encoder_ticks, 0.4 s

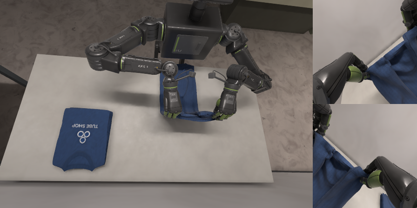R joints 106 44 -91 128 52 -77 80, 476 -89 1066, 30 6 -95, 93 18 31, 1, tips 15 35 125, 20 52 126, 4 52 128, -13 47 122, -27 49 110. L joints 70 38 -48 129 43 -99 57, 476 119 1068, 30 -5 -95, -94 16 -30, 1, tips 15 -37 126, 21 -53 127, 4 -53 127, -13 -47 122, -27 -49 110. Torso joints 384. Base. Camera 644 -238 1740, -31 9 -95, 0 100 10
3258,2544,1014,3509,2637,1168,2956,1,15,35,125,20,52,126,4,52,128,-13,47,122,-27,49,110,2846,2486,1498,3520,2532,920,2692,1,15,-37,126,21,-53,127,4,-53,127,-13,-47,122,-27,-49,110,384,0,0,2048

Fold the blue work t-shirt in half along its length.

3258,2544,1014,3510,2637,1167,2956,0,17,59,117,20,37,121,4,41,122,-13,48,122,-27,49,110,2846,2486,1498,3521,2532,920,2692,0,17,-63,116,20,-38,120,5,-44,123,-13,-48,122,-27,-50,110,384,0,0,2048
